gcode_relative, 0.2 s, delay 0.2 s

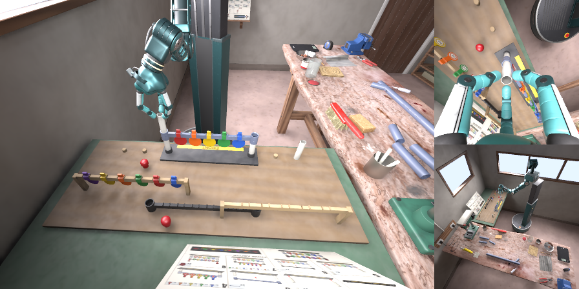R 548 204 216, 1 1 -100, -83 55 0, 25, tips 0 -21 152, 18 10 152, -18 11 152. Base. Camera 934 642 612, -62 -34 -71, -49 87 1

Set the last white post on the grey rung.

G91 G1 X-0.1 Y0.0 Z15.5 A0.0 B0.0 C0.0 S41.2
